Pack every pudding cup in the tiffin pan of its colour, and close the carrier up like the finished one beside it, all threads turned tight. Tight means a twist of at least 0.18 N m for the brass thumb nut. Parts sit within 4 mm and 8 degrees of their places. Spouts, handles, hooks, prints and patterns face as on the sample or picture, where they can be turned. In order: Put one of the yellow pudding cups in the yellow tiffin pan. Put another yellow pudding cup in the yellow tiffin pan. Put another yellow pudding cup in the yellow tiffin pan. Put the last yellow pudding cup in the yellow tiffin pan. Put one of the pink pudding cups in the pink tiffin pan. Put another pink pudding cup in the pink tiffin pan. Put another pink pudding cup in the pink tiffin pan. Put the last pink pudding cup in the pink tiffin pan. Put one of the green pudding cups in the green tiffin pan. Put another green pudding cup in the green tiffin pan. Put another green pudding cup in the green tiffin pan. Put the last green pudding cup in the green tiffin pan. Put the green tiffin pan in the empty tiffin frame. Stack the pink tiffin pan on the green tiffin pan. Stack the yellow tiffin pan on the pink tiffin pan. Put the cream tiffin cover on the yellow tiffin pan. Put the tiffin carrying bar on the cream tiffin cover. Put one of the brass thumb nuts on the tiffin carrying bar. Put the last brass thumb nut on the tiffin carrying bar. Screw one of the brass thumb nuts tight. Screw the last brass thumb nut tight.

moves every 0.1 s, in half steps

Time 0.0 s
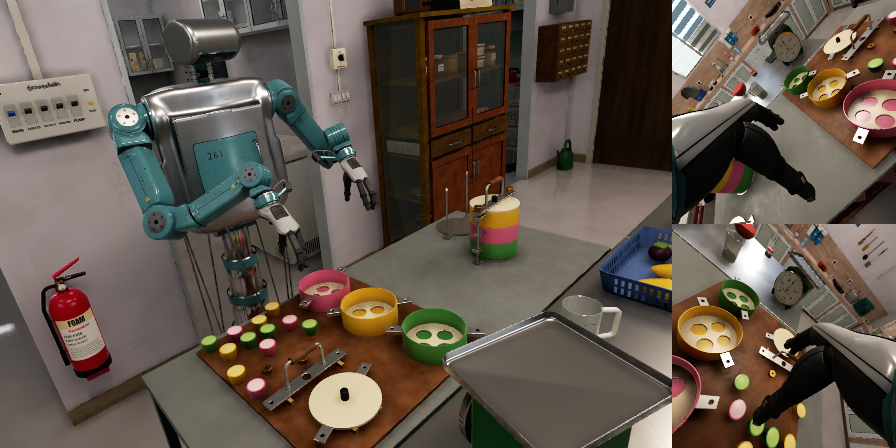C523 R460623498500600500557500418096t515488623i521606624m504606625e376600518 L504619574500600500443500582096t515512623i521394624m504394625e479599660

hold
Lm500502500
Li498500500m500519499
Li496500500m500544485
Li495500500m501555462
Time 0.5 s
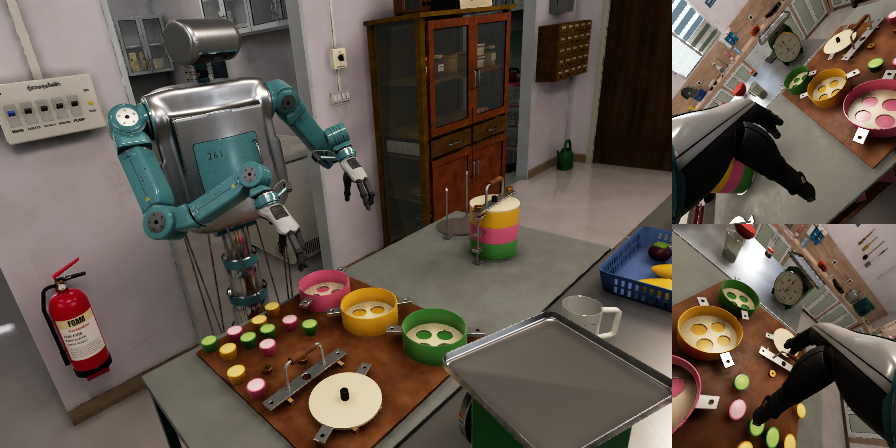C523 R460623498500600500557500418096t515488623i521606624m504606625e376600518 L504619574500600500443500582092t515512623i519394624m504416623e479599660

Lm502542456
Li498500500m502518468
hold
Lm500501494
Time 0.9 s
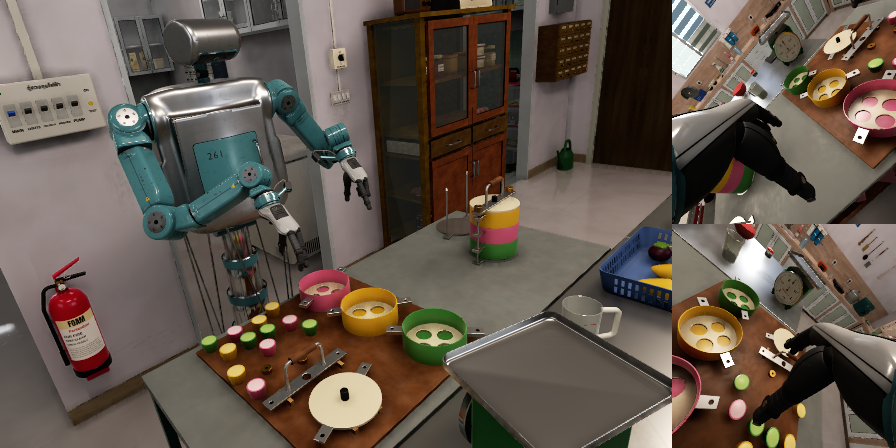C523 R460623498500600500557500418096t515488623i521606624m504606625e376600518 L504619574500600500443500582072t515512623i516395624m506456578e479599660

Li499501500m500500496
R495488488500496500500 L491502483t500494501i499506501
R488468465500490500500e487484467 L475506458t500489501i500511501m500500498
R479446440500484500500e473458427 L458510428t500488501i500514501
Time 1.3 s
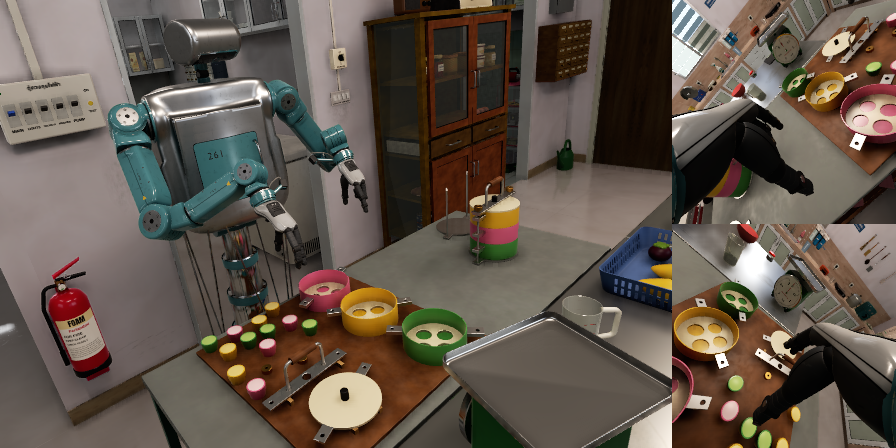C523 R458619493500600500561500421096t515488623i521606624m504606625e375599516 L501620568500600500443500582059t515504624i515404625m506456575e480601656

R470432423500480500500e463438407 L444512404t500487500i500513500
R466422414500476500500e462438418 L437514393t500488500i500513500
R466416411502474501500 L435514389t500488500i500505500
R468418415502476501500 L436512394t500494500i500505500
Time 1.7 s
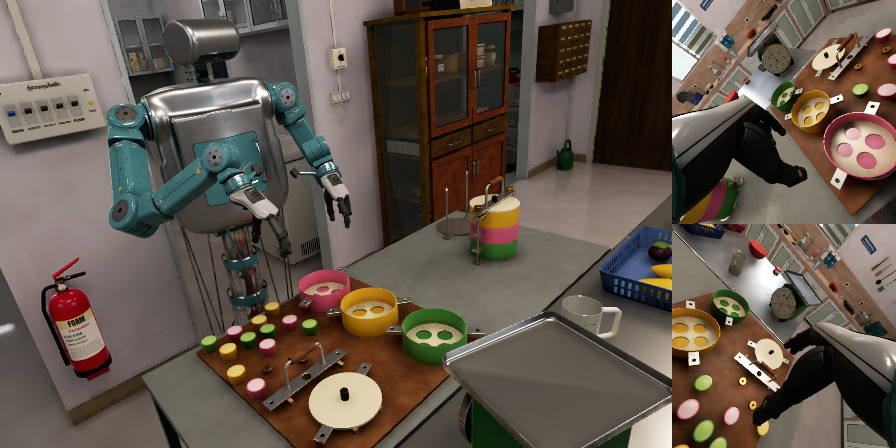C523 R451602475500600500574500433096t515488623i521606624m504606625e368586499 L488623546500600500443500582038t515490624i515417625m506456574e478609633

R470426420500478500500 L441512402t500495500i500503500
R475442435500482500500 L453510420t500497500i500506500
R482456455501488498500 L466506443t500487499i501514499m500500497
R492474474500492500500 L479504467t500499500i500503500m501500500
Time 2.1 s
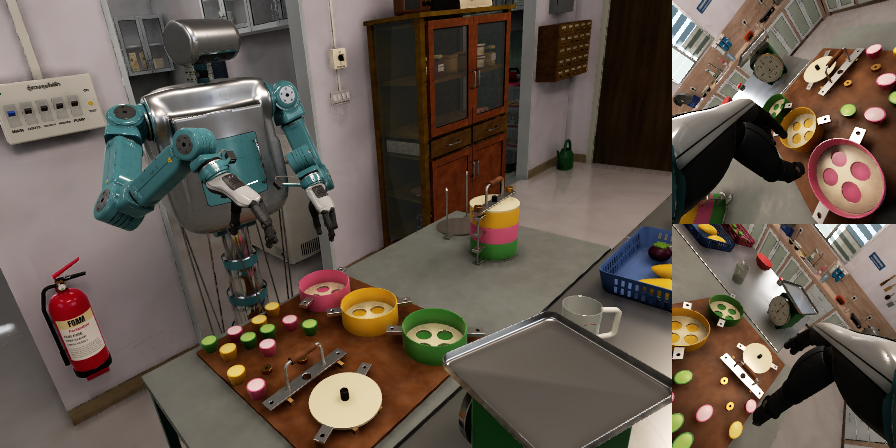C523 R446590463500600500581500442096t515488623i521606624m504606625e365577492 L479625530500600500443500582025t515482624i516427625m506456573e472611615

Lt500502500i500496500m500500501
hold
L502500501
L500500500
R500500500
B500499500
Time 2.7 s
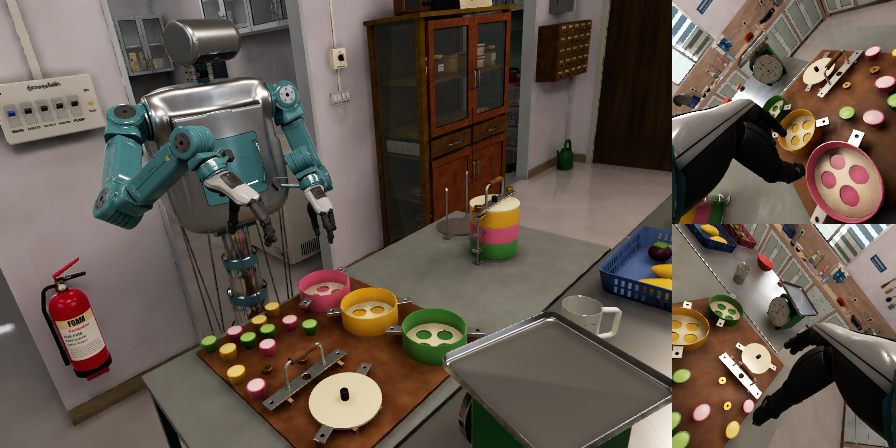C523 R446590462500600500582500443096t515488623i521606624m504606625e365576491 L478625530500600500443500582033t515486624i515420625m506456574e471611614

B501490497
B503476493
B505461490
B507450488
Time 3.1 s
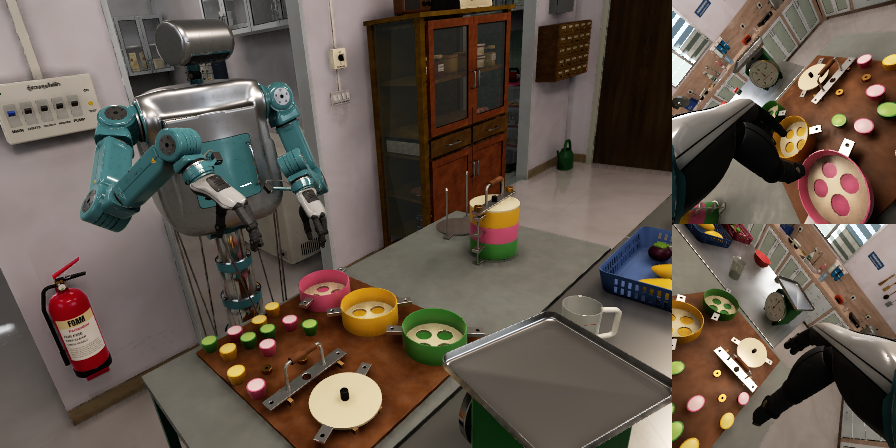C523 R437590455499600500581501441096t515488623i521606624m504606625e356576485 L470625522500600500444500583033t515486624i515420625m506456574e464611606

B507446486
B506448486
B505455488
B504468492
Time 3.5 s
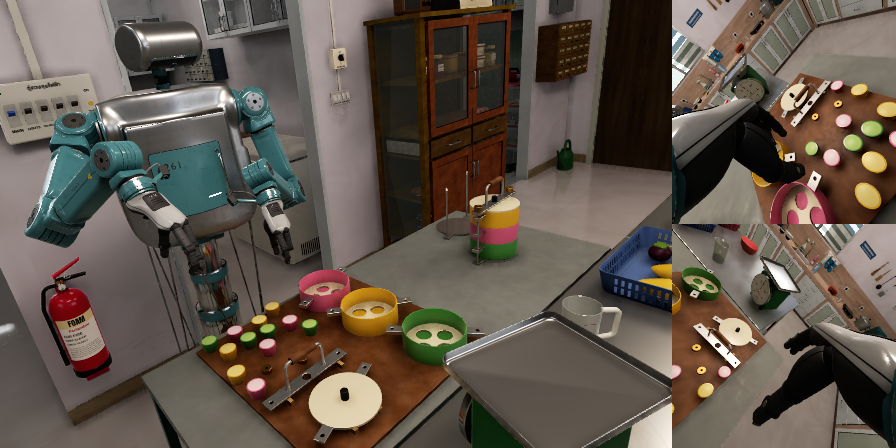C523 R416590440500600500579500438096t515488623i521606624m504606625e334576472 L451625505500600500448500585033t515486624i515420625m506456574e448611588

B502484496
hold
hold
hold
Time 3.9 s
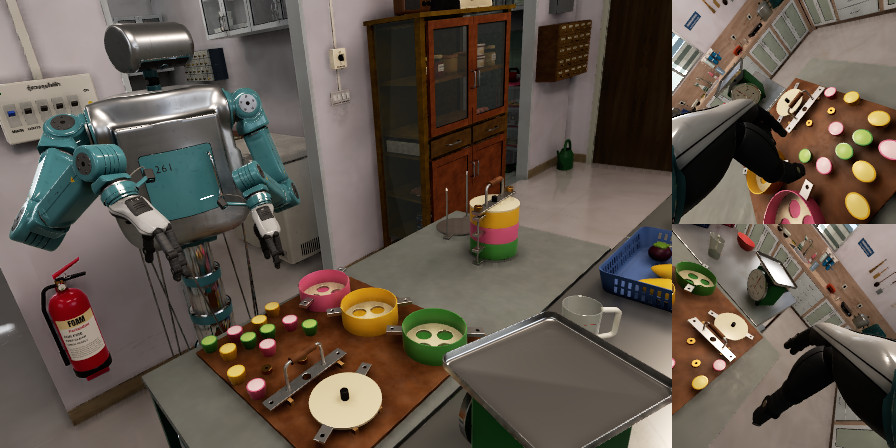C523 R410590436500600500578500438096t515488623i521606624m504606625e330576470 L446625501500600500448500586033t515486624i515420625m506456574e444611585

hold
hold
hold
hold
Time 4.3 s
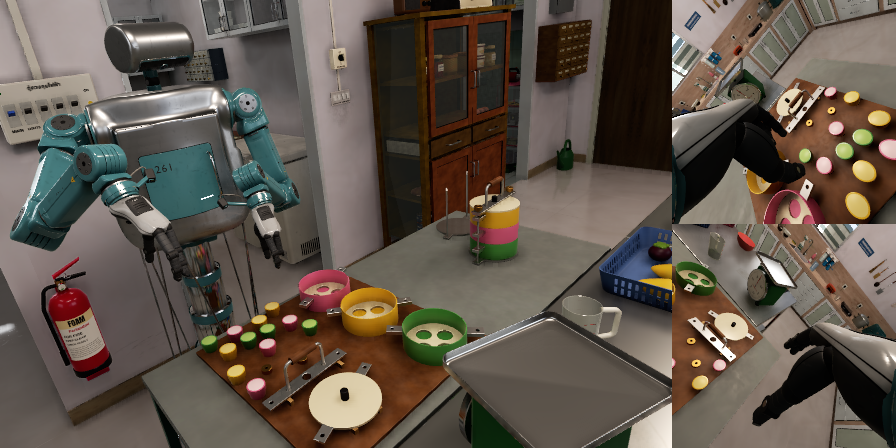C523 R410590435500600500578500437096t515488623i521606624m504606625e331576470 L446625501500600500448500586033t515486624i515420625m506456574e445611585

hold
hold
R500502500 L500502500
R500508500e502510501 L500508500e493510500
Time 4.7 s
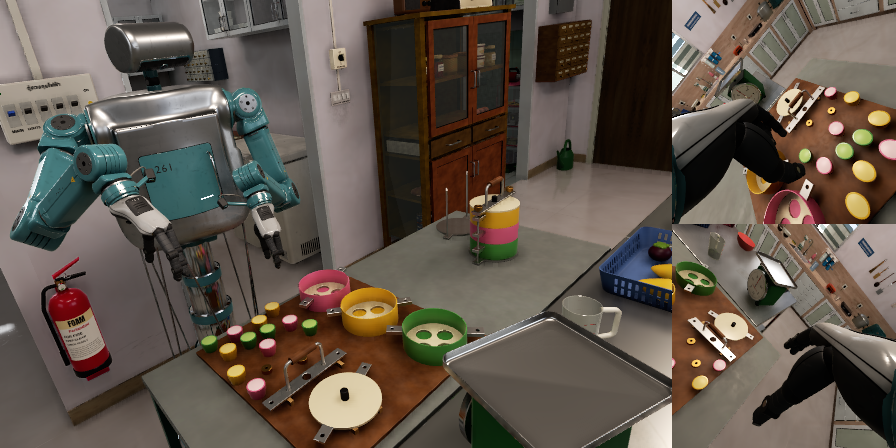C523 R410590435500600500578500437096t515488623i521606624m504606625e331576470 L446625501500600500448500586033t515486624i515420625m506456574e444611585

R500522500e504526500 L500522500e485526498
R500538500e504542500 L500536500e483542497
R501548498e504552500 L500548500e484548500
R501556498e503556502 L500556500e482550503
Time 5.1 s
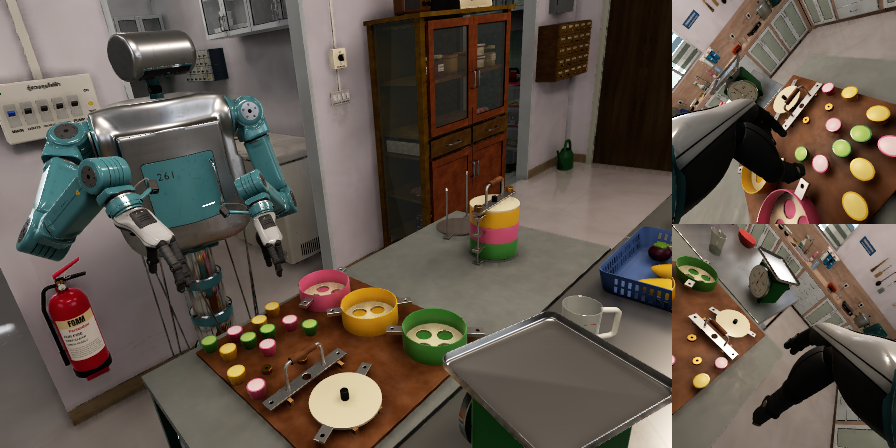C523 R410598435499600500578501437096t515488623i521606624m504606625e331585470 L446633501500600500449500586033t515486624i515420625m506456574e441619585

R502550501e503552499 L500550500e486548501
R502544501e502548497 L500544500e490546497
R500540500e503546495 L500540500e493546496
R498544499e502550497 L500544500e490546497
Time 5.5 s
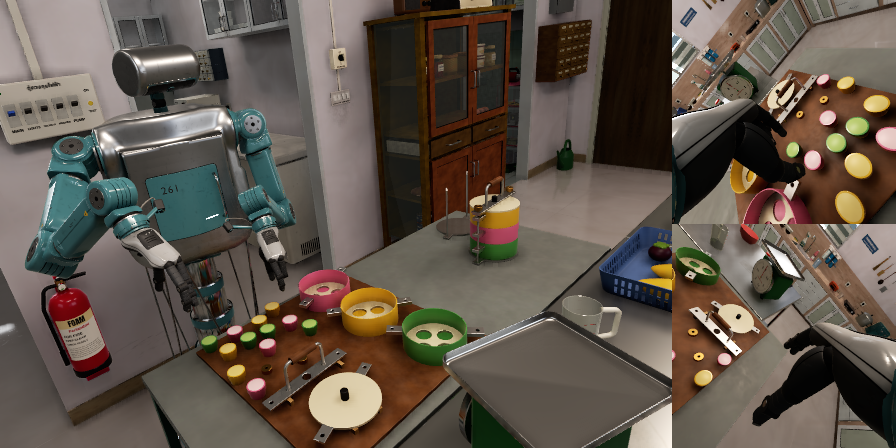C523 R410608435500600500578500438096t515488623i521606624m504606625e332595470 L446643501500600500448500586033t515486624i515420625m506456574e439629586

R500544500e505548496 L500544500e490546497
R500544500e505548496 L500544500e490546497
R500542500e505548496 L500542500e490546497
R500540500e505548496 L500540500e491546495
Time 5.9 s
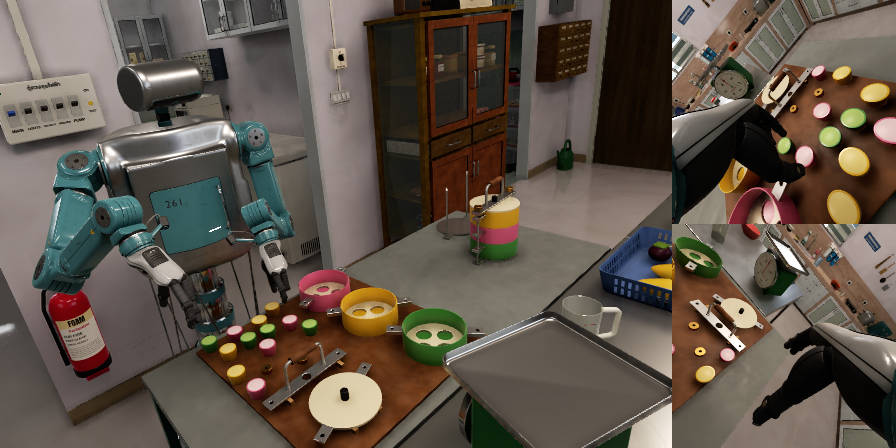C523 R410617435499600500578500437096t515488623i521606624m504606625e332606469 L446652501500600500448500586033t515486624i515420625m506456574e437639585

R500540500e504548493 L500542500e489546496
R500536500e505546491 L500538500e485546494
R499526502e508542491 L500526500e485544489
R499512502e507524495 L500512500e487526490
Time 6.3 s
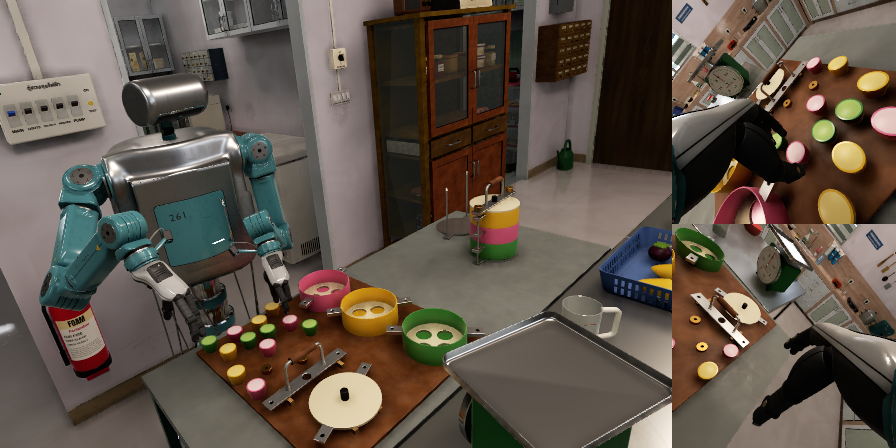C523 R410625435500600500578500437096t515488623i521606624m504606625e333616467 L446660501500600500449500586033t515486624i515420625m506456574e434649584

R500502500 Le491508495
hold
hold
hold
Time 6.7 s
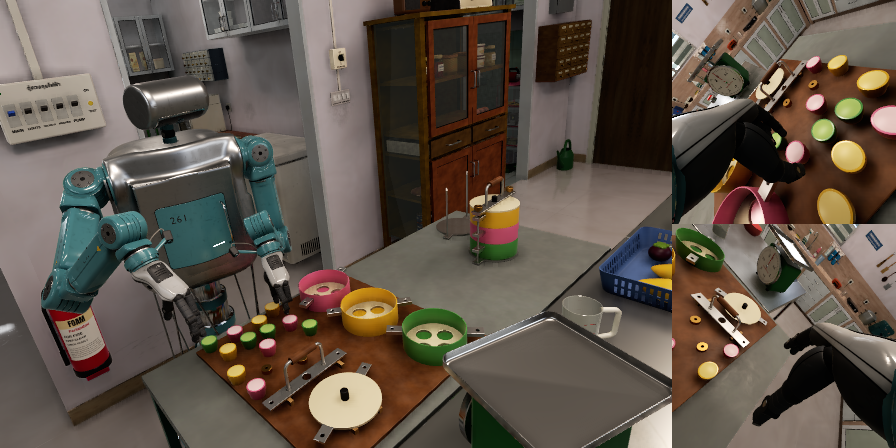C523 R410624435500600500578500437096t515488623i521606624m504606625e334617467 L446660501500600500448500586033t515486624i515420625m506456574e433650583

L479502481e512498486
L455504463e525494468
L435506444e528488447
L422508435e508486433
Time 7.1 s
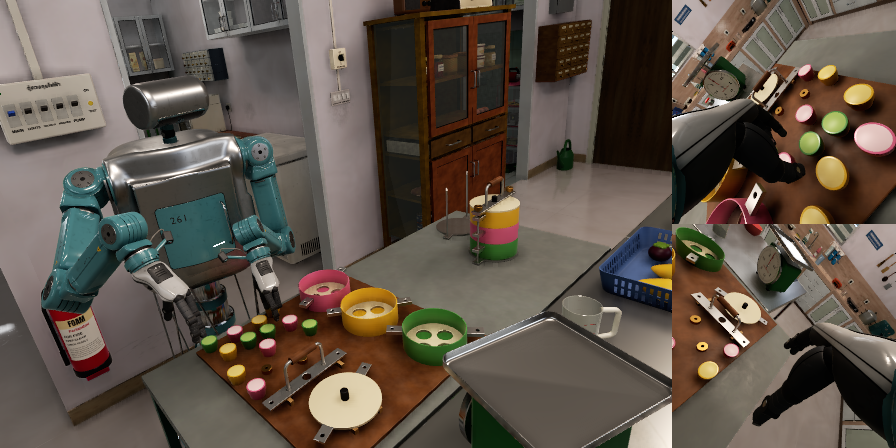C523 R410625435499600500578500437096t515488623i521606624m504606625e334617467 L438661494500600500448500586033t515486624i515420625m506456574e437648577

L414508425e485482425
L409508425e488474420
L418508430e501470422
L432510442e504470433
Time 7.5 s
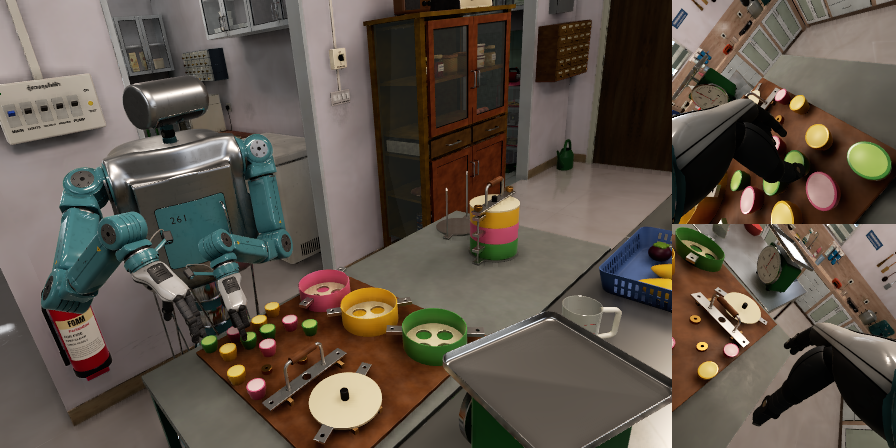C523 R410625435499600500578500437096t515488623i521606624m504606625e334617467 L420662478501600500448500586033t515486624i515420625m506456574e435643560

L456518464e510478458
L479524484499500502500e517488482
L496518495e514496496
hold
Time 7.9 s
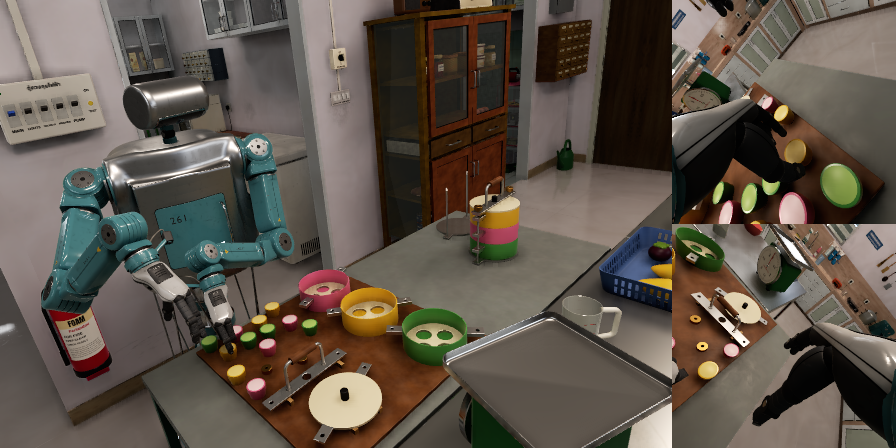C523 R410625435499600500578500437096t515488623i521606624m504606625e334617467 L414666473500600500448500585033t515486624i515420625m506456574e437640554

L500502500
hold
hold
hold
L500512500t500494500i500505500e512498500
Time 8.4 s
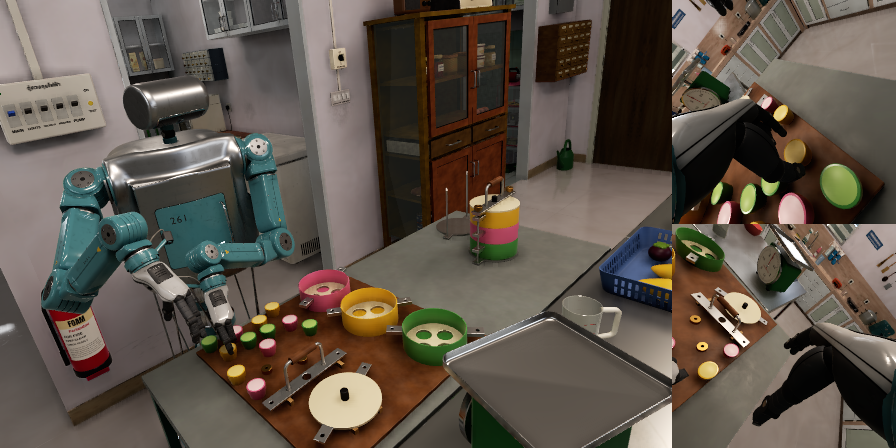C523 R410625435500600500578500437096t515488623i521606624m504606625e334617467 L414666473500600500448500586033t515486624i515420625m506456574e438640554

L500524500e522494499
L502524501i500505500e516496500
L500518500t500496500i500504500e505500503
Lt500496500i500504500
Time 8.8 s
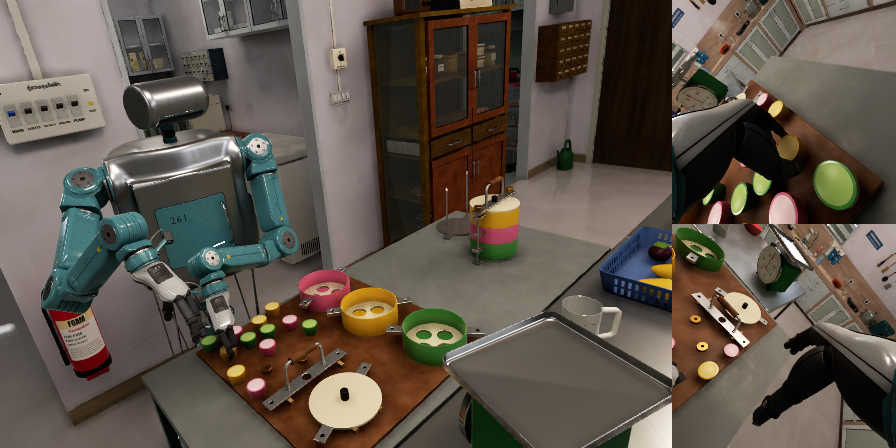C523 R410625435500600500578500437096t515488623i521606624m504606625e334617467 L414671473500600500448500586025t515481624i515425625m506456574e440639554

Li500504500
Lt500498500i500502500
L502498501t500495499i500506499m500500498
L500478500t501490498i501510498m500500497
L502454501m500500497
